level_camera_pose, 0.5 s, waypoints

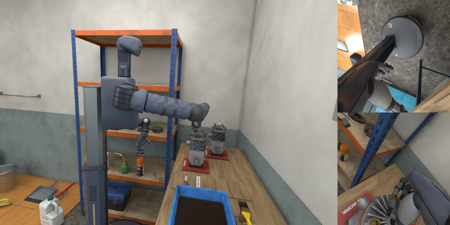R 209 349 1170, 0 100 0, -17 0 98, 2, tips 18 34 106, 19 58 109, 6 44 67, -10 40 59, -21 40 54. L -133 483 1114, 42 40 -81, 60 -80 -9, 96, tips 15 12 123, 21 -106 124, 4 -106 125, -13 -107 122, -28 -104 102. Base. Camera 602, 1 18 98, 100 -5 0
R552587543500600500483500598002t500500500i500500500m500500500r500500500l500500500 L467621529542540419560420491096t500500500i500500500m500500500r500500500l500500500 B500500500

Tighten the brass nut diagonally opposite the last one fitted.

R552587542500600499542501591000t503522485i506477481m500500496r500501497l500501497 L467621528542540419560420491096
